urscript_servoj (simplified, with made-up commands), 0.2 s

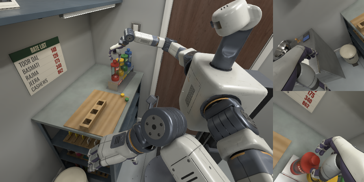R joints 70 77 -59 98 66 -71 35, 571 -478 1131, 1 0 -100, 97 -25 1, 45, tips 15 17 124, 24 76 125, 6 76 125, -10 42 63, -22 39 57. L joints 121 88 -97 140 -100 82 -127, 400 310 1185, 0 0 -100, -100 0 0, 96, tips 15 12 123, 21 -106 124, 4 -106 125, -13 -107 122, -28 -104 102. Torso joints 780. Base. Camera 350 499 1589, 2 -79 -61, -99 -9 7
right: servoj([1.2223, 1.3356, -1.0227, 1.7039, 1.1504, -1.2463, 0.6176])
right: rq_move(136)
right: set_thumb([0.015, 0.017, 0.124])
right: set_index([0.024, 0.076, 0.125])
right: set_middle([0.006, 0.076, 0.125])
right: set_ring([-0.010, 0.042, 0.063])
right: set_little([-0.022, 0.039, 0.057])
left: servoj([2.1107, 1.5334, -1.6978, 2.4371, -1.7523, 1.4243, -2.2230])
left: rq_move(0)
left: set_thumb([0.015, 0.012, 0.123])
left: set_index([0.021, -0.106, 0.124])
left: set_middle([0.004, -0.106, 0.125])
left: set_ring([-0.013, -0.107, 0.122])
left: set_little([-0.028, -0.104, 0.102])
set_torso([0.780])
set_base([0.000, 0.000, 0.0000])

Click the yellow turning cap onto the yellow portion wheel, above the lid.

right: servoj([1.2582, 1.3412, -0.9963, 1.7863, 1.1514, -1.3364, 0.6787])
right: rq_move(134)
right: set_index([0.024, 0.077, 0.125])
right: set_middle([0.006, 0.077, 0.125])
right: set_ring([-0.010, 0.041, 0.064])
right: set_little([-0.021, 0.039, 0.058])
left: servoj([2.1110, 1.5361, -1.6976, 2.4379, -1.7520, 1.4240, -2.2247])
set_base([0.000, 0.000, -0.0002])
